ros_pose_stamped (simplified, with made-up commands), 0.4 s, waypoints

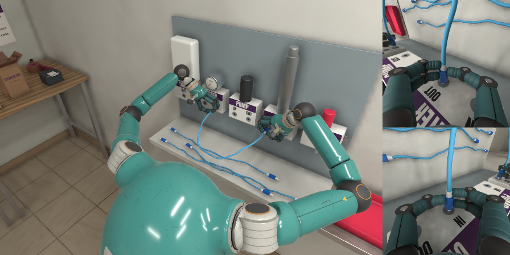R 546 -64 185, 20 60 -77, -3 79 61, 9, tips 0 -10 128, 12 16 130, -12 18 130. L 562 200 189, 14 -62 -77, 7 79 -61, 9, tips 0 10 128, 12 -15 130, -12 -18 130. Base. Camera -338 -351 902, 63 48 -60, 58 -82 -5
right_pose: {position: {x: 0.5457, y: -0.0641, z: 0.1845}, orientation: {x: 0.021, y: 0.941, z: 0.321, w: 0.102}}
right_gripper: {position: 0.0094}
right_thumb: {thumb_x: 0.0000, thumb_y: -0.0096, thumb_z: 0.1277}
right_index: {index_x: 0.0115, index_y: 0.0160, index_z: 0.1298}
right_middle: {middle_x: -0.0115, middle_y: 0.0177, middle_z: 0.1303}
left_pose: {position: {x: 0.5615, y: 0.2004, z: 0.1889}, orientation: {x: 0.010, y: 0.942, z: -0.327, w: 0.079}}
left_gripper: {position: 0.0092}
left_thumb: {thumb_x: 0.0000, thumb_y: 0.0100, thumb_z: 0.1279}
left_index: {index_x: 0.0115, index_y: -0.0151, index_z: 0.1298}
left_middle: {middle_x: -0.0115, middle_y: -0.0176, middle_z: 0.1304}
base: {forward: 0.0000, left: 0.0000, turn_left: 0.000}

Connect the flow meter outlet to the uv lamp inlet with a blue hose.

right_pose: {position: {x: 0.5614, y: -0.0658, z: 0.1832}, orientation: {x: 0.016, y: 0.940, z: 0.318, w: 0.124}}
right_gripper: {position: 0.0000}
right_thumb: {thumb_x: 0.0000, thumb_y: 0.0043, thumb_z: 0.1188}
right_index: {index_x: 0.0115, index_y: 0.0033, index_z: 0.1237}
right_middle: {middle_x: -0.0115, middle_y: 0.0038, middle_z: 0.1234}
left_pose: {position: {x: 0.5763, y: 0.1993, z: 0.1874}, orientation: {x: 0.021, y: 0.940, z: -0.327, w: 0.092}}
left_gripper: {position: 0.0000}
left_thumb: {thumb_x: 0.0000, thumb_y: -0.0047, thumb_z: 0.1180}
left_index: {index_x: 0.0115, index_y: -0.0022, index_z: 0.1230}
left_middle: {middle_x: -0.0115, middle_y: -0.0037, middle_z: 0.1234}
base: {forward: 0.0001, left: -0.0004, turn_left: 0.001}
